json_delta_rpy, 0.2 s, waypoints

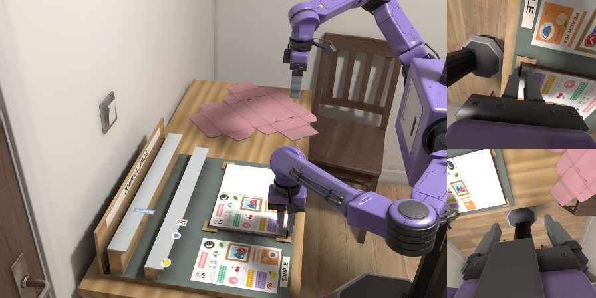R 459 -80 285, 0 0 -100, 0 -100 0, 94. L 442 284 46, -7 1 -100, 100 0 -7, 16. Base. Camera 454 1256 919, 14 -82 -55, -98 -18 2

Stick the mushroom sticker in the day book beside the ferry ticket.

{"right": {"position": {"x": -0.1, "y": 0.1, "z": 0.0}}, "left": {"position": {"x": -2.5, "y": 0.2, "z": -4.3}, "rotation": {"roll": 0.1, "pitch": 0.2, "yaw": 0.0}}, "base": {"forward": -0.1, "left": 0.0, "turn_left": 0.0}}
